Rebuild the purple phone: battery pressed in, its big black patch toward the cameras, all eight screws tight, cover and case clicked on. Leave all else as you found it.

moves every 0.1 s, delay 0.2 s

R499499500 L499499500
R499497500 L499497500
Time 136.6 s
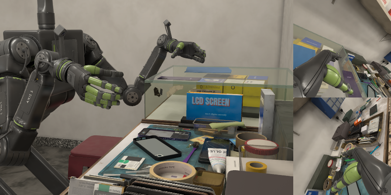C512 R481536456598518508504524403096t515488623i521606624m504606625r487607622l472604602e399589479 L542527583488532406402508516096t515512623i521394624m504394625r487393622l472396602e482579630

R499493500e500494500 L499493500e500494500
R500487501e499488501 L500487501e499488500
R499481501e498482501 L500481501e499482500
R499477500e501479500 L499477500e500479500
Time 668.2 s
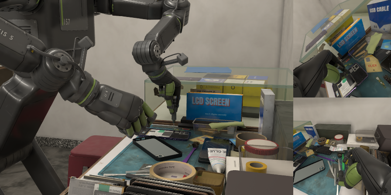C512 R492554424519577561595500470016t517525607i517569608m506544574r490540566l479539559e401477376 L521564503509600502457505410002t517466624i516444626m506455562r490456555l480462554e526487543

L499499499500446500500
L499500500499445500500
L500500501499446500500
L501500501500446500500
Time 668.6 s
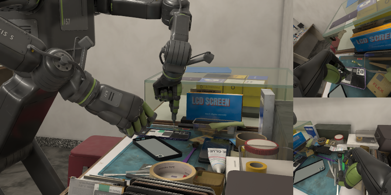C512 R492554424519577561595500470016t517525607i517569608m506544574r490540566l479539559e401477376 L520564502505600508537506407002t517466624i516444626m506455562r490456555l480462554e525488540

L501500500500446500500
L500500500499447500500e503505535
L500500501499453500500
L500500501500461500500e498507535
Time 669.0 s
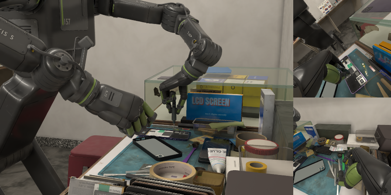C512 R492554424519577561595500470016t517525607i517569608m506544574r490540566l479539559e400478376 L521564501497600509596506472002t517466624i516444626m506455562r490456555l480462554e526493555

L500500501500471500500
L500499501500480500500
L499499501499489500500
hold
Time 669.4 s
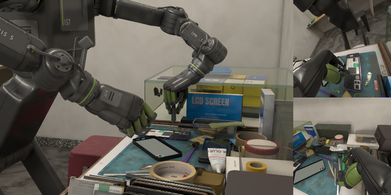C512 R492554424519577561595500470016t517525607i517569608m506544574r490540566l479539559e400478376 L521565501493600507597506525002t517466624i516444626m506455562r490456555l480462554e525495567

hold
hold
L500501501
L500503502
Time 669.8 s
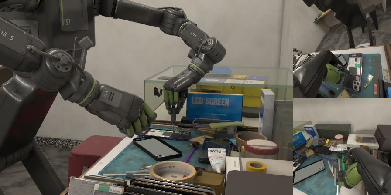C512 R492555424519577561595500470016t517525607i517569608m506544574r490540566l479539559e400478376 L521565501492600505595506531002t517466624i516444626m506455562r490456555l480462554e525495568

L499503502
L499502501
L500501501
L500501501
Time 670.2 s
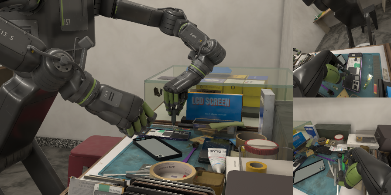C512 R492554424519577561595500470016t517525607i517569608m506544574r490540566l479539559e400478376 L521566501492600505595506530002t517466624i516444626m506455562r490456555l480462554e525496568

L499502501
hold
hold
hold
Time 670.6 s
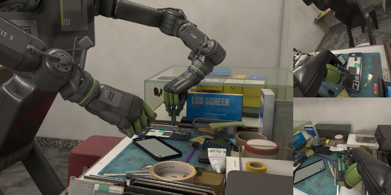C512 R492554424519577561595500470016t517525607i517569608m506544574r490540566l479539559e400478376 L521566501492600505595506530002t517466624i516444626m506455562r490456555l480462554e525496568

hold
hold
hold
L499502502500507500500
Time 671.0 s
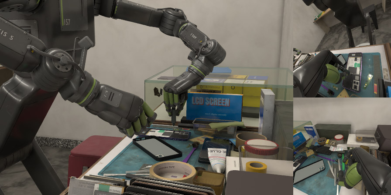C512 R492554424519577561595500470016t517525607i517569608m506544574r490540566l479539559e401478376 L521566501492600505595506530002t517466624i516444626m506455562r490456555l480462554e525496568

L499502502500513500500
L499502502500518499500
L499502502500521499500
L499502502501522500500
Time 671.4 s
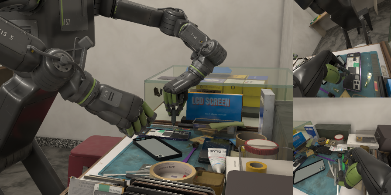C512 R492554424519577561595500470016t517525607i517569608m506544574r490540566l479539559e401478376 L521566501493600506599506514002t517466624i516444626m506455562r490456555l480462554e525496563

L499502502501523500500
L499502502500523500500
L499502502500523500500
L499502502500522500500
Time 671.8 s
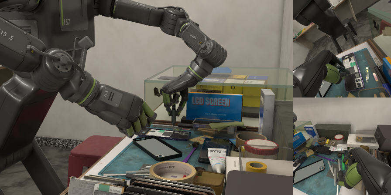C512 R492554424519577561595500470016t517525607i517569608m506544574r490540566l479539559e401478376 L521566501496600508599506486002t517466624i516444626m506455562r490456555l480462554e526495557

L499502502500522500500
L499502502500523500500
L499502501500523500500
L499502502500522500500
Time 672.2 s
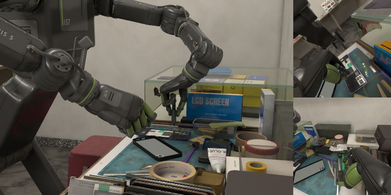C512 R492554424519577561595500470016t517525607i517569608m506544574r490540566l479539559e401478376 L521566501498600509589506455002t517466624i516444626m506455562r490456555l480462554e525495550

L498502502500522500500
L499502502500520500500
L499502502500516500500
L499502502500510500500
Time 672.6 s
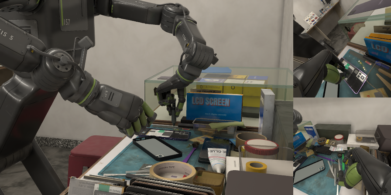C512 R492554424519577561595500470016t517525607i517569608m506544574r490540566l479539559e401478376 L520566501501600509570506429002t517466624i516444626m506455562r490456555l480462554e525493545

L499502501
hold
hold
hold
